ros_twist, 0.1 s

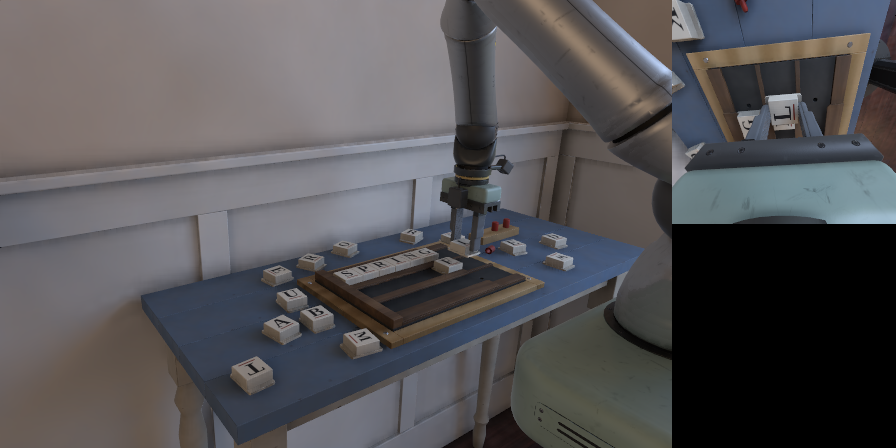R 465 -110 871, 0 1 -100, -100 0 0, 39. Base. Camera -154 639 1212, 78 -55 -31, -57 -82 1

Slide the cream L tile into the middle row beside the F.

twist: {linear: {x: 0.011, y: -0.035, z: -0.078}, angular: {x: -0.04, y: 0.08, z: 0.07}}
gripper: {position: 0.030}
cmd_vel: {linear: {x: 0.000, y: 0.000}, angular: {z: 0.00}}
